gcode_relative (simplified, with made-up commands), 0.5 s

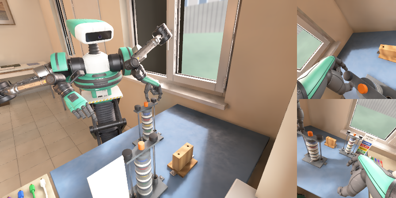R 416 -87 234, -10 31 -94, 94 34 1, 49, tips 15 3 124, 15 90 125, 6 44 75, -10 40 66, -22 39 59. L 417 238 251, 0 -1 -100, -16 -99 1, 25, tips 15 -19 124, 15 -74 126, 7 -43 74, -10 -40 66, -21 -39 60. Base. Camera 1095 -56 583, -85 33 -41, 38 92 -5

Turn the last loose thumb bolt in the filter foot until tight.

T2 G91 G1 X0.1 Y-0.1 Z-0.7 A0.0 B-0.1 C-0.3 S10.9
T2 M100 (thumb) -0.3 -11.6 0.0
T2 M100 (index) -0.6 11.7 0.0
